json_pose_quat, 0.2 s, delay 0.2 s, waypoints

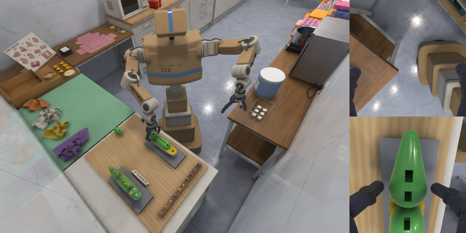R 490 -188 921, -3 -3 -100, -71 71 0, 64, tips 0 -41 145, 0 40 146. L 431 360 1042, 0 0 -100, 0 -100 0, 126, tips 0 75 146, 0 -74 147. Base. Camera 1115 -28 1915, -62 0 -79, 8 99 -7
{"right": {"position": [0.490, -0.188, 0.921], "rotation": [0.020, 0.382, -0.924, 0.008], "gripper": 0.064, "thumb": [0.000, -0.041, 0.145], "index": [0.000, 0.040, 0.146]}, "left": {"position": [0.431, 0.360, 1.042], "rotation": [0.001, 1.000, 0.000, -0.001], "gripper": 0.126, "thumb": [0.000, 0.075, 0.146], "index": [0.000, -0.074, 0.147]}, "base": [0.000, 0.000, 0.000]}

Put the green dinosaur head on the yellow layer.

{"right": {"position": [0.490, -0.188, 0.941], "thumb": [0.000, -0.041, 0.146]}, "left": {"position": [0.431, 0.359, 1.042], "rotation": [0.000, 1.000, 0.000, -0.001]}, "base": [0.000, 0.000, -0.001]}
